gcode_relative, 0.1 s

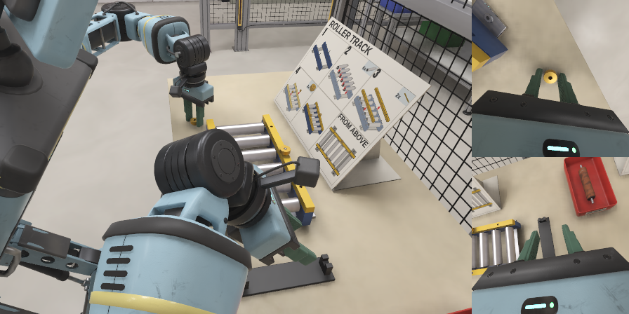R 555 -205 175, 64 7 -76, 11 -99 0, 46. L 404 341 17, -1 0 -100, -72 70 1, 32. Base. Camera 425 -473 564, 10 76 -65, 99 -10 4

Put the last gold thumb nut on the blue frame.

T2 G91 G1 X0.0 Y0.0 Z0.0 A0.0 B0.0 C0.0 S15.4
